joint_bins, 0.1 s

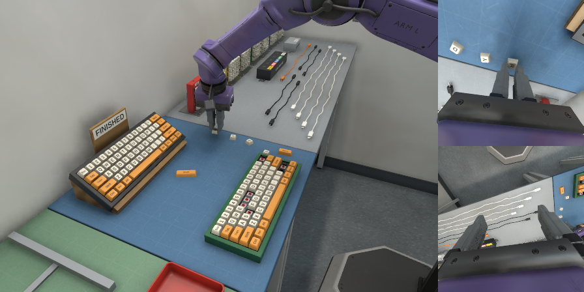R joints 145 31 70 114 105 101 -139, 355 -59 1145, 0 0 -100, 0 100 0, 94. L joints 113 12 17 65 0 -56 -53, 633 216 858, 5 -16 -99, 96 28 0, 14. Torso joints 742. Camera 195 877 1320, 45 -69 -56, -84 -54 0

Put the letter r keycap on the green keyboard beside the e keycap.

128 128 128 128 128 128 128 255 146 141 120 152 120 133 119 30 128
